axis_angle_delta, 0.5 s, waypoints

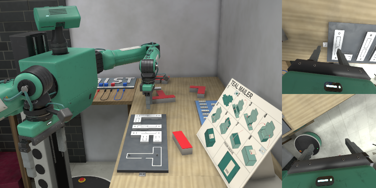R 405 -564 222, 0 0 -100, 0 -100 0, 110. L 412 210 72, 0 0 -100, 17 -99 0, 56. Base. Camera 861 -1035 606, -35 88 -34, 93 35 -4

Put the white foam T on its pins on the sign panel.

right position: 0.0 0.1 0.1; rotation: -0.86 -0.50 0.00 0.1
left position: -1.3 19.6 0.7; rotation: 0.01 0.01 -1.00 28.9
base: 0.0 0.0 0.0
